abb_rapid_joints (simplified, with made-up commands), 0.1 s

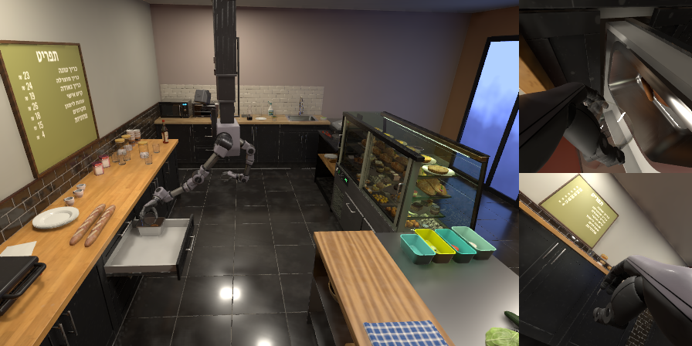R joints -56 2 72 18 77 -4, 23 -341 90, 79 -22 -57, 55 -15 82, 34, tips 15 22 124, 23 72 125, 5 71 125, -13 72 121, -33 72 110. L joints 33 -3 31 -76 -54 28, 614 380 139, -16 84 -51, -99 -13 9, 78, tips 15 0 125, 25 -92 125, 5 -93 125, -15 -91 122, -36 -86 109. Torso joints 460. Base. Camera 198 2288 1287, -19 -90 -39, -98 20 2
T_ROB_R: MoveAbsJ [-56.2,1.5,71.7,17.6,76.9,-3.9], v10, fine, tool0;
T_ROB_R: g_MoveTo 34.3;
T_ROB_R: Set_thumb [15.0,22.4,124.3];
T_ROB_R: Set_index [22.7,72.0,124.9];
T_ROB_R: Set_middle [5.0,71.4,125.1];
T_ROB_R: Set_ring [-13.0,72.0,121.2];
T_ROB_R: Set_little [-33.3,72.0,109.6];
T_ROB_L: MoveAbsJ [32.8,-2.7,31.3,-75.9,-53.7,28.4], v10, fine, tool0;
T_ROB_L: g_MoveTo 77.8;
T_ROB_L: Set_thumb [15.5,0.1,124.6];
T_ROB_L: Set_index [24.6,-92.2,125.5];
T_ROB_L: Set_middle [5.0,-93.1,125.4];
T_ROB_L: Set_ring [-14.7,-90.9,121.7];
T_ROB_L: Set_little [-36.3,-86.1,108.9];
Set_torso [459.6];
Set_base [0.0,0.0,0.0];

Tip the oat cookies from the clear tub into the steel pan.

T_ROB_R: g_MoveTo 34.4;
T_ROB_R: Set_thumb [14.9,22.2,124.3];
T_ROB_R: Set_index [22.3,72.5,125.5];
T_ROB_R: Set_middle [5.0,71.9,125.7];
T_ROB_R: Set_ring [-13.5,72.0,121.2];
T_ROB_R: Set_little [-33.8,72.0,109.6];
T_ROB_L: MoveAbsJ [34.0,-3.0,24.4,-86.4,-54.7,34.6], v500, fine, tool0;
T_ROB_L: g_MoveTo 62.6;
T_ROB_L: Set_thumb [16.0,-12.3,125.1];
T_ROB_L: Set_index [25.6,-85.8,126.2];
T_ROB_L: Set_middle [5.0,-89.9,125.2];
T_ROB_L: Set_ring [-15.7,-89.0,121.8];
T_ROB_L: Set_little [-35.9,-86.2,108.9];
Set_base [0.0,0.1,0.0];
